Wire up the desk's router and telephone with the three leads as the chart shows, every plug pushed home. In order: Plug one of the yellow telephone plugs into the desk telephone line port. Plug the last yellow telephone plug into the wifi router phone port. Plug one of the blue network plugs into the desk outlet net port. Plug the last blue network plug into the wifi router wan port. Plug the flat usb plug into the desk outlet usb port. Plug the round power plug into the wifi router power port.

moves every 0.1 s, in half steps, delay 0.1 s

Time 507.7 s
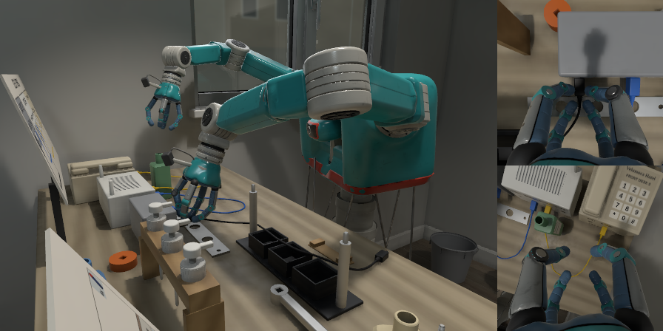C515 R434538511478594474487524596045t500471623i529500624m500529623r471500623e488483584 L469572420465591479408471528022t500520623i521500623m500484622r485500623e536503381

L517430506502512499500e524462490
L525404506502520496500e533448490
L537394504501530495500m500497500
L556408493501544495500r499500500
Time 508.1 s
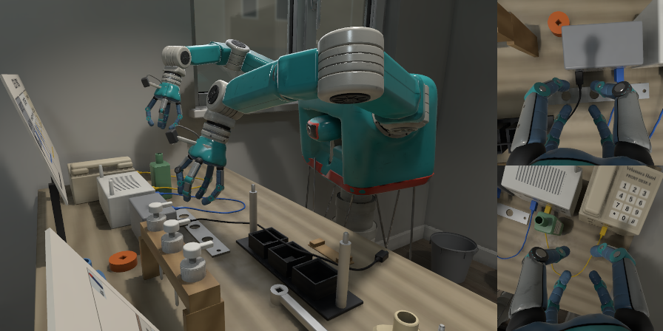C515 R434538511478594474487524596045t500471623i529500624m500529623r471500623e488483584 L473558422465592483411472536044t500529623i529500623m500472623r472500623e541495379

L572432481501554495500
L581454471502558496500
L586470468502560496500
L585482467500562496500
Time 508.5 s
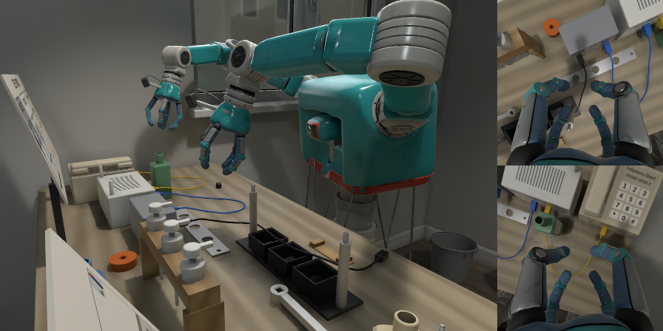C515 R434538511478594474487524596045t500471623i529500624m500529623r471500623e488483584 L487542418464593498430475566046t500529623i530500623m500470623r471500623e560490370

L584488465498562497500
L582494466500562496500
L580500467500564496500
L578506466498564497500
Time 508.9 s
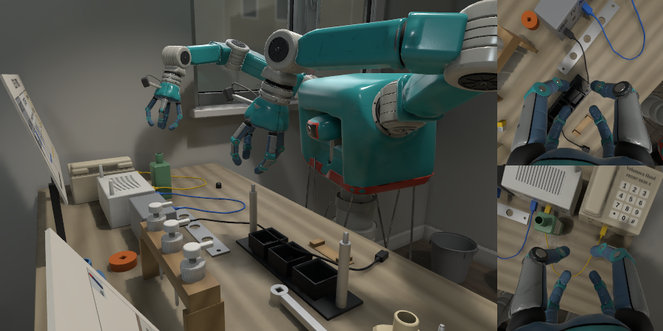C515 R434538511478594474487524596045t500471623i529500624m500529623r471500623e488483584 L508540410471595515472477593046t500529623i530500623m500470623r471500623e588492364

L578510466496564498500
L576514467496564498500
L574518468498564497500
L571520468499564498500
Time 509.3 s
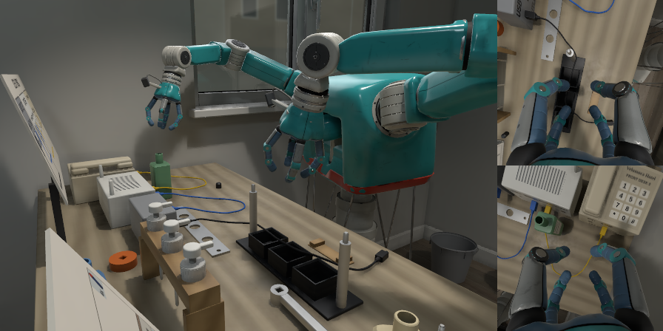C515 R434538511478594474487524596045t500471623i529500624m500529623r471500623e488483584 L523543404481595523513479597046t500529623i530500623m500470623r471500623e601493366

L571524468497564499500e555510512
L570526469496564500500
L568528470496566500500
L569532471496566498500
